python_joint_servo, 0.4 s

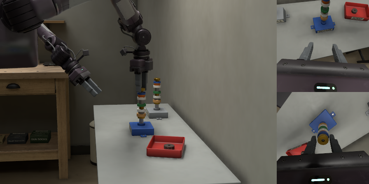R joints 113 -3 -132 72 -54 34 -139, 555 1 184, 0 0 -100, 79 61 0, 36. L joints 88 69 -125 141 -11 -43 -91, 396 104 162, 60 -39 -70, -55 -84 0, 52. Torso joints 801. Base. Camera -101 -1484 467, 39 90 -18, 92 -40 0
right.servo_j([1.969, -0.054, -2.310, 1.261, -0.934, 0.592, -2.433])
right.gripper.move(0.036)
left.servo_j([1.531, 1.205, -2.186, 2.460, -0.187, -0.743, -1.587])
left.gripper.move(0.052)
torso.move(0.801)
base.move(0.000, 0.000, 0.000)

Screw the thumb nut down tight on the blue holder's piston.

right.servo_j([1.996, -0.076, -2.360, 1.272, -0.874, 0.627, -2.622])
right.gripper.move(0.000)
